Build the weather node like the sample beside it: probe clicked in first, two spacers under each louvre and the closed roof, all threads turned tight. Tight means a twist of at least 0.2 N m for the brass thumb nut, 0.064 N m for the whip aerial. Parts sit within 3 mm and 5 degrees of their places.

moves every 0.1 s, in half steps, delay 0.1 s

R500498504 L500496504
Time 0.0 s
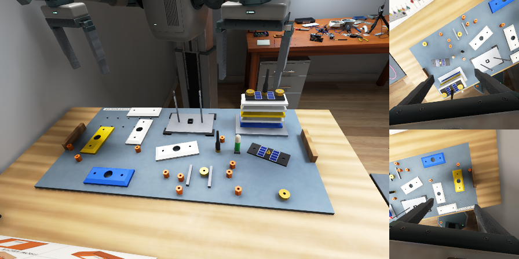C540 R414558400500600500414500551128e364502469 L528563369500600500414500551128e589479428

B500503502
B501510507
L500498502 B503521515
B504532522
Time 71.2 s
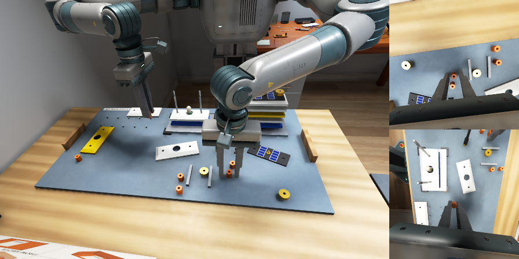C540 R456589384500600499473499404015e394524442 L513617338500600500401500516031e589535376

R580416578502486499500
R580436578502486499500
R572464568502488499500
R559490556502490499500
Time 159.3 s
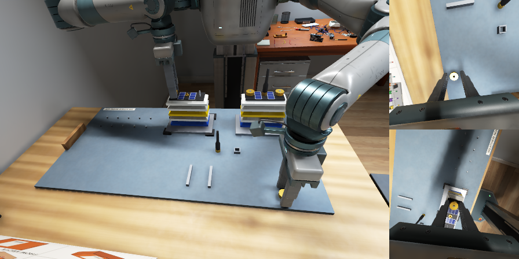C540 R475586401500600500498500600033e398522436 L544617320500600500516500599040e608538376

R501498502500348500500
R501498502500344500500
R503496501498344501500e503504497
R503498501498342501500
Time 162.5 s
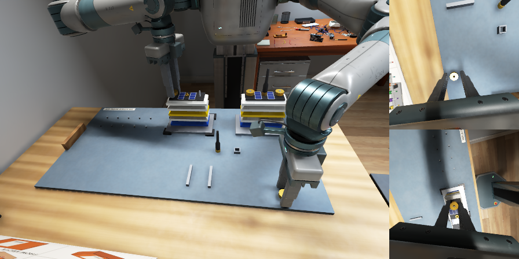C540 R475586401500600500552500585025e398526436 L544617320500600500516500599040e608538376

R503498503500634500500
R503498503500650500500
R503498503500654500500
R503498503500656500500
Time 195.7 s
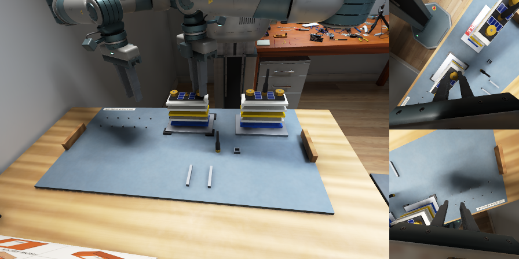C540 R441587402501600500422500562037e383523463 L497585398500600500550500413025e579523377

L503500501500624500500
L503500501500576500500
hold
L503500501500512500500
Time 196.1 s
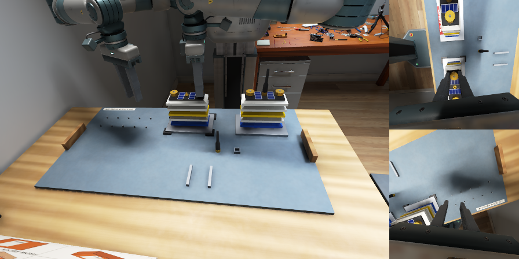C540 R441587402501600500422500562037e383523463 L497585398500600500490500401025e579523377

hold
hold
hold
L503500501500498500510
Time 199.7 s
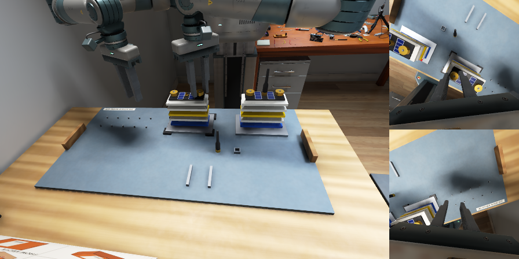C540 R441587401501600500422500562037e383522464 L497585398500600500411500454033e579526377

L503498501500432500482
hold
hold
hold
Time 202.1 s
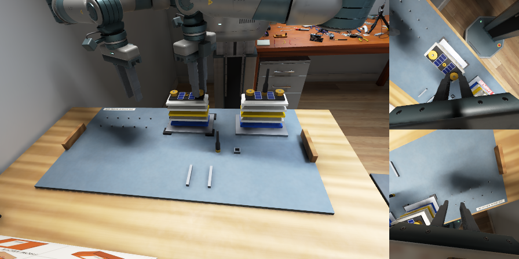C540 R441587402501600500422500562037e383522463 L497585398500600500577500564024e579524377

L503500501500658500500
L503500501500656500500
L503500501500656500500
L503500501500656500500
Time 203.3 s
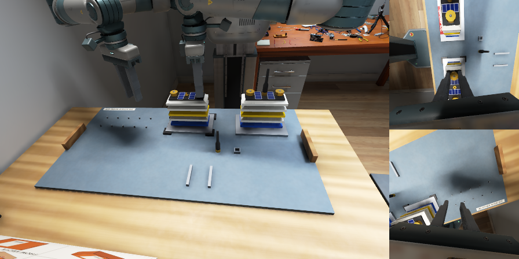C540 R441586402501600500422500562037e383523463 L497585398500600500493500400024e579524377

hold
hold
L503500501500500500510
L503500501500500500509
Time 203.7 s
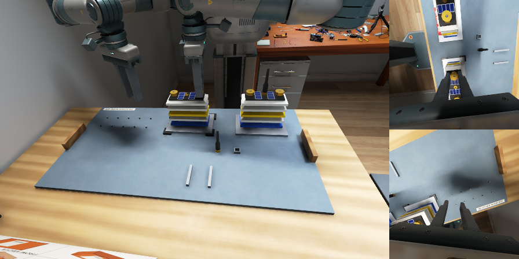C540 R441587402501600500422500562037e383523463 L497585398500600500487500401026e579524377

hold
hold
L501496504498488501500
L501496504498448501500
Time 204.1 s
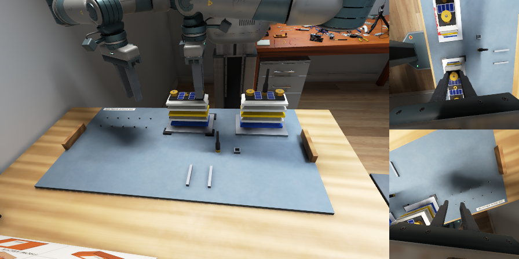C540 R441587401501600500422500562037e383523463 L497586398500600500487500401033e579524377

L501498502498402501500
L503498501501366502500
L503498501501350502500
L503498501501344502500e500500500
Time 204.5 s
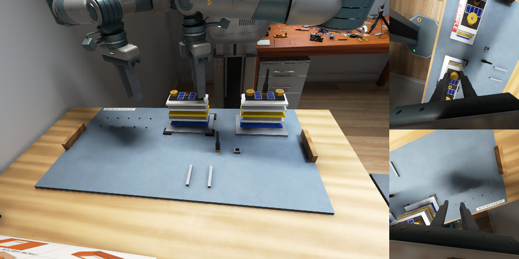C540 R441587402501600500422500562037e383523463 L497586398500600500536500407033e579524377

L503498503500344500500
L503498503500344500500
L503498503500344500500
L503498501500344500500
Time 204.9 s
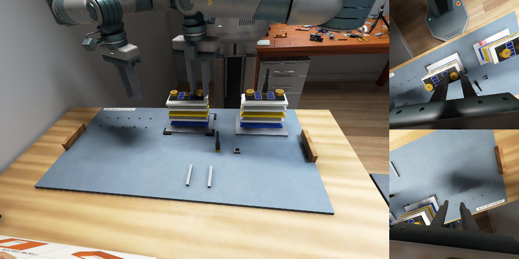C540 R441587402501600500422500562037e383523463 L497585398500600500594500466033e579524377

L503498501500342500500
L503498501498342501500e497496499
L501500502498342501500
L501498504500344500500
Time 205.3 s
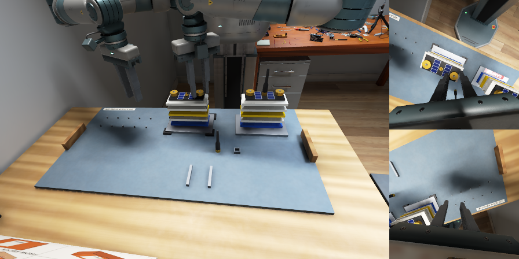C540 R441587401501600500422500562037e383523463 L497586398500600500587500548033e579525377

L501498504500344500500
L503498501500344500500
L503498501500342500500
L503498501500342500500
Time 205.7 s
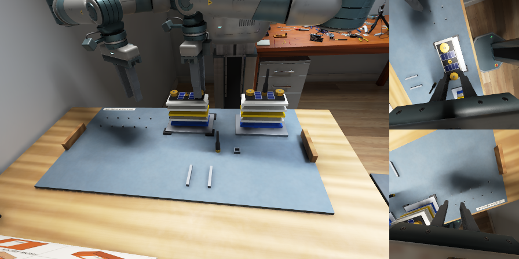C540 R441586402501600500422500562037e383523463 L497586398500600500521500598033e579524377

L503498501501342502500e500498500
L503498503498344501500
L503498503498344501500
L503498503500344500500
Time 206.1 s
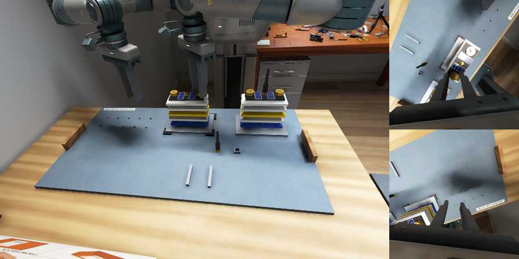C540 R441586401501600500422500562037e383523463 L497586398500600500440500580033e579524377

L503498501501342502500
L503498501501342502500
L503498501501342502500e500500500
L503498501500344500500
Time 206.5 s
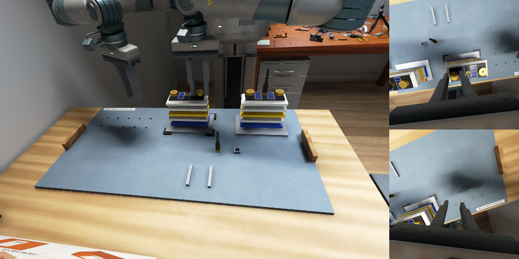C540 R441587401501600500422500562037e383523463 L497586398500600500400500508033e579524377

L503498501500344500500
L503498501498346501500
L501498504498382501500
L501498504498428501478
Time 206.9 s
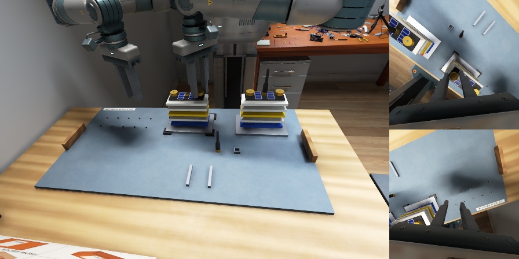C540 R441587402501600500422500562037e383523463 L497586398500600500428500431033e579524377

hold
hold
hold
L503498501501502502500
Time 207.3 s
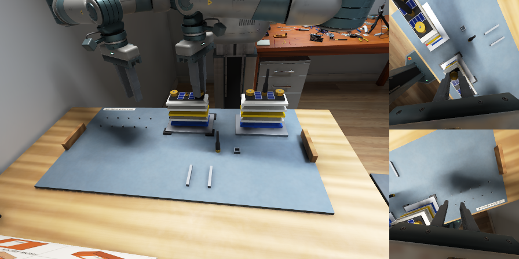C540 R441587401501600500422500562037e383523463 L497586398501600499444500417024e579524377

L503498501500538500500
L503498501500584500500
L503498501500626500500
L503498501500646500500e500498500
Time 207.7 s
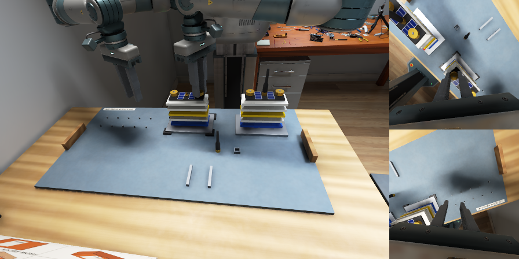C540 R441587402501600500422500562037e383523463 L497586398500600500426500433023e579524377

L503500501500654500500
L503500501500656500500
L503500501499656498500
L503500501499656498500
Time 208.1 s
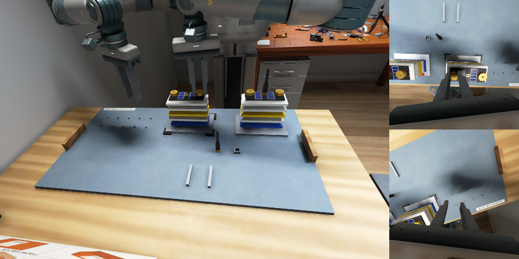C540 R441586402501600500422500562037e383523463 L497586398500600500400500509023e579524377

L503500501499658498500
L503500501499658498500
L503500501499658498500e496494500
L503500501499658498500
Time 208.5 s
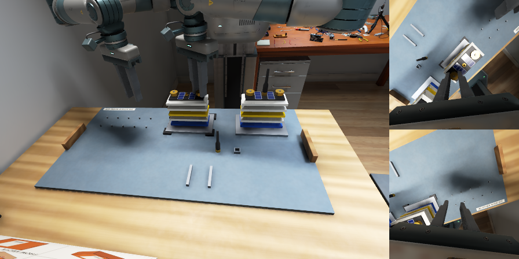C540 R441587402501600500422500562037e383523463 L497586398500600500441500581023e579525377

L503500501499658498500
L503500501499658498500
L503500501497656499500
L503500501498656501500
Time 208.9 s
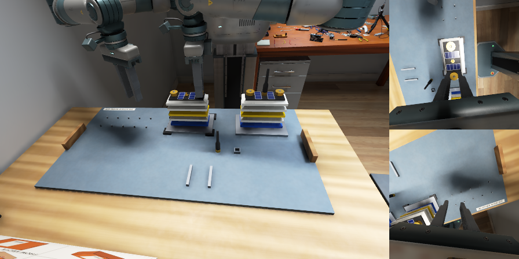C540 R441587402501600500422500562037e383523463 L497586398500600500523500597023e579524377

L503500501498656501500
L503500501500658500500e500498500
L503500501500658500500
L503500501500658500500
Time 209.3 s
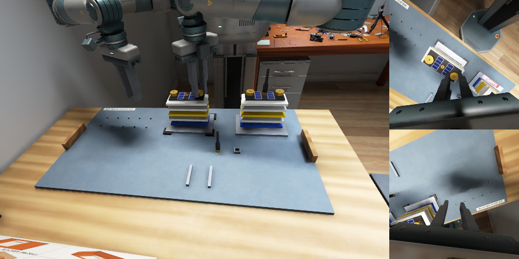C540 R441586402501600500422500562037e383523463 L497586398500600500588500547023e579525377

L503500501500658500500
L503500501500658500500
L503500501500656500500
L503500501500656500500
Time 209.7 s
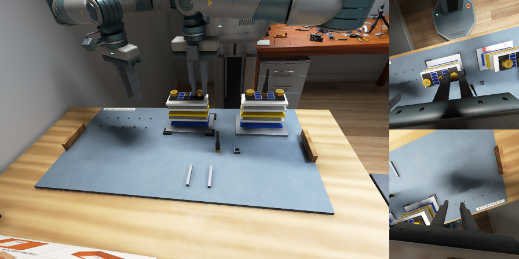C540 R441587402501600500422500562037e383523463 L497586398500600500593500464023e579524377

L503500501500656500500e502496499
L503500501500658500500
L503500501500658500500
L503500501500632500500
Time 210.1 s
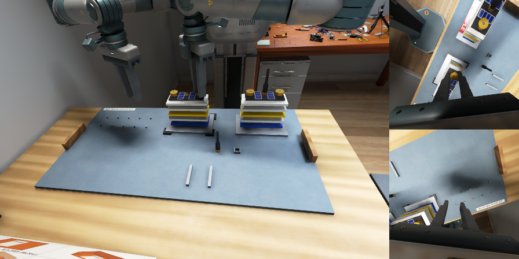C540 R441587402501600500422500562037e383523463 L497586398500600500535500406023e579524377

L503500501500586500500
hold
hold
hold
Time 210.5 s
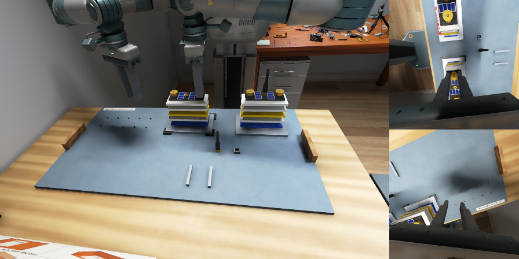C540 R441587402501600500422500562037e383523463 L497586398500600500488500401023e579524377

hold
L503500501500500500510
hold
hold
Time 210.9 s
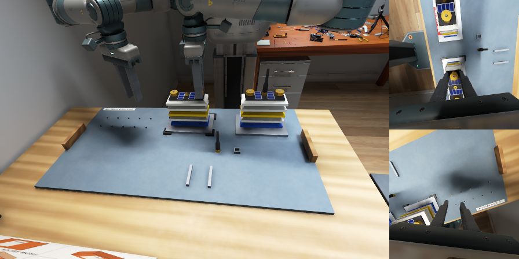C540 R441587402501600500422500562037e383523463 L497586398500600500487500401033e579524377

hold
L503496503500492500500
L503496503500452500500
L503496501498406501500
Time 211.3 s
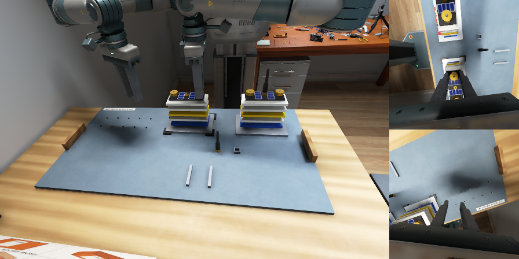C540 R441587402501600500422500562037e383523463 L497586398500600500489500401033e579524377

L501498502498370501500
L501498502498352501500
L501498504500346500500e497496499
L503498501501344502500
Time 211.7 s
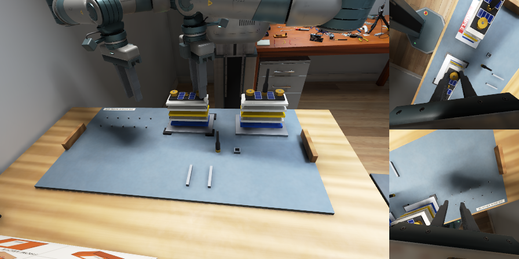C540 R441587401501600500422500562037e383523463 L497586398500600500553499415033e579525377

L503498501501342502500
L503498501500342500500
L503498503500342500500
L503498503500344500500
